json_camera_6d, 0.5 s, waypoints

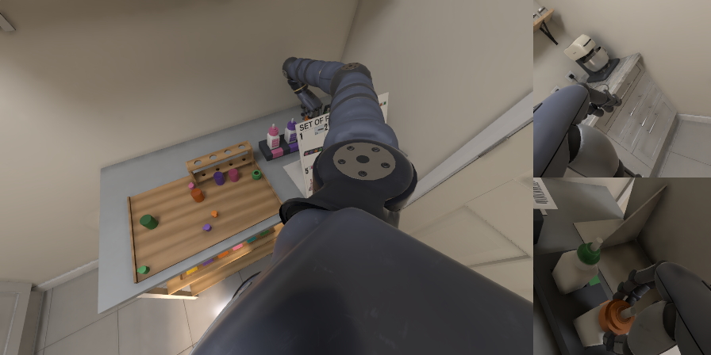R 194 -264 802, 1 58 82, 86 41 -30, 35, tips 15 21 124, 24 71 125, 6 70 125, -10 43 56, -22 42 51. L -553 336 152, -33 46 83, 90 41 13, 96, tips 15 12 123, 21 -106 124, 4 -106 125, -13 -107 122, -28 -104 102. Base. Head -54 55. Camera 632, 0 -57 -82
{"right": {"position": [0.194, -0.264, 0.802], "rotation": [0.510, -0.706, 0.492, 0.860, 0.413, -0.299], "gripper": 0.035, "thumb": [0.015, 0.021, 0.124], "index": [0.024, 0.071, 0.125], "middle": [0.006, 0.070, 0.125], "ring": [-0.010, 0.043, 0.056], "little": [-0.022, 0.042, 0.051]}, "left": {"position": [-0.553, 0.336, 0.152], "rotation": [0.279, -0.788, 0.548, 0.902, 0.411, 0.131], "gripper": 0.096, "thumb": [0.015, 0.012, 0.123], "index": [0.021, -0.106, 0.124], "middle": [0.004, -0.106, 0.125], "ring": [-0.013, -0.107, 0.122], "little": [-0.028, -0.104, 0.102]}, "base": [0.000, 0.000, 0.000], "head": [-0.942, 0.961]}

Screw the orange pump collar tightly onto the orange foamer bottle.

{"right": {"position": [0.194, -0.265, 0.802], "rotation": [0.510, -0.706, 0.492, 0.860, 0.414, -0.297], "gripper": 0.051, "thumb": [0.015, 0.013, 0.124], "index": [0.024, 0.079, 0.125], "middle": [0.006, 0.079, 0.125], "ring": [-0.010, 0.042, 0.059], "little": [-0.021, 0.040, 0.054]}, "left": {"position": [-0.553, 0.335, 0.152], "rotation": [0.280, -0.788, 0.548, 0.902, 0.411, 0.131], "gripper": 0.096, "thumb": [0.015, 0.012, 0.123], "index": [0.021, -0.106, 0.124], "middle": [0.004, -0.106, 0.125], "ring": [-0.013, -0.107, 0.122], "little": [-0.028, -0.104, 0.102]}, "base": [0.000, 0.000, 0.000], "head": [-0.941, 0.961]}
